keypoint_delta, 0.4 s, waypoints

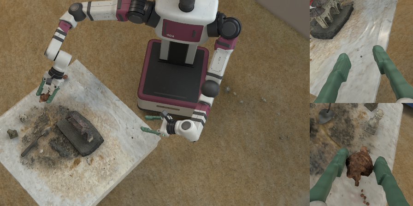R -448 1722 796, -48 64 -60, -82 -8 57, 46. L 34 1705 659, -86 43 27, 31 2 95, 40. Camera 1785, 4 91 41, 100 -4 0

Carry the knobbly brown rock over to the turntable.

R537480504546517510547518472 L500500500500500500500500500
